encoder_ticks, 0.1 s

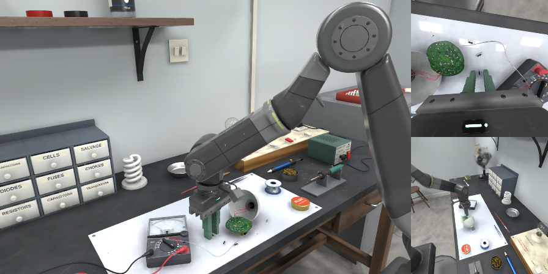R joints 54 35 90 0 54 24, 287 -419 12, 0 0 -100, 98 22 0, 18. Torso joints 290. Camera 663 102 500, -54 -77 -33, -81 58 -3
2658,2451,3076,2047,2665,2320,18,290

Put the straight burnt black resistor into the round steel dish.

2657,2451,3076,2047,2665,2320,0,290
